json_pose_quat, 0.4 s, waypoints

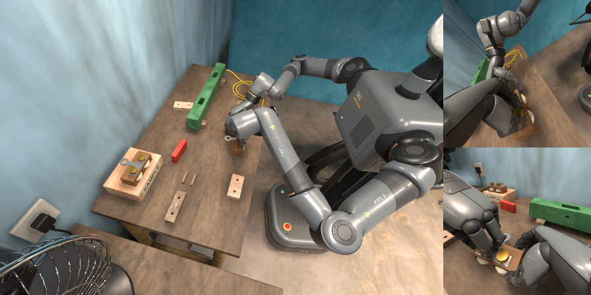R 529 -56 29, -14 56 -82, 99 2 -15, 43, tips 17 17 124, 26 76 125, 6 76 124, -14 43 56. L 521 22 57, -1 0 -100, 2 100 0, 18, tips 17 -29 123, 25 -64 124, 6 -64 124, -13 -40 65. Base. Camera 608 555 674, -1 -62 -78, -100 -6 6
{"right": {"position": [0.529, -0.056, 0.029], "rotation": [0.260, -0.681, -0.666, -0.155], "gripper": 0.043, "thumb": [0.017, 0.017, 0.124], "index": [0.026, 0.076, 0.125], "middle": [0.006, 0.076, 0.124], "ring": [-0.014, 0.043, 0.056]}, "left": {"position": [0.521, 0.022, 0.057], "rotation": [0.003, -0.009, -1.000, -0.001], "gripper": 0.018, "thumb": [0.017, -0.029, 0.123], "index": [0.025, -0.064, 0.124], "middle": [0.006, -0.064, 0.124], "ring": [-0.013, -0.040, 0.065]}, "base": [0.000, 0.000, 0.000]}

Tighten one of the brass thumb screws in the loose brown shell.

{"right": {"rotation": [0.261, -0.682, -0.666, -0.154], "gripper": 0.028, "thumb": [0.020, 0.041, 0.118], "index": [0.026, 0.066, 0.123], "middle": [0.006, 0.064, 0.121], "ring": [-0.013, 0.043, 0.056]}, "left": {"position": [0.520, 0.020, 0.057], "rotation": [0.001, 0.346, -0.938, -0.002], "gripper": 0.023, "thumb": [0.017, -0.027, 0.123], "index": [0.025, -0.067, 0.124], "middle": [0.006, -0.067, 0.124]}}
